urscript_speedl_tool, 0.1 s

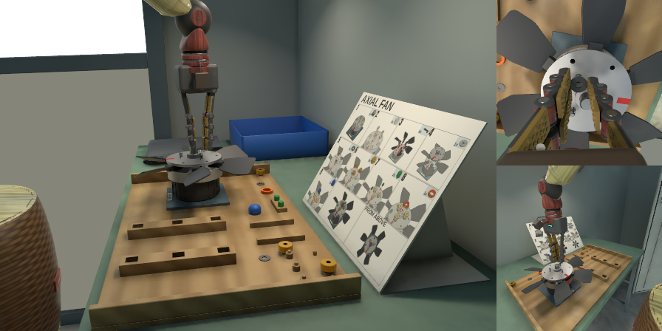R -122 224 1001, -1 100 -1, -93 -1 -38, 20. Base. Camera 387, -1 28 96, 100 3 0

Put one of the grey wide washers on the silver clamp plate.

speedl(in_tool([0.000, 0.000, 0.000, 0.00, 0.00, 0.00]), a=5)
rq_move(220)
set_base([0.000, 0.000, 0.00])
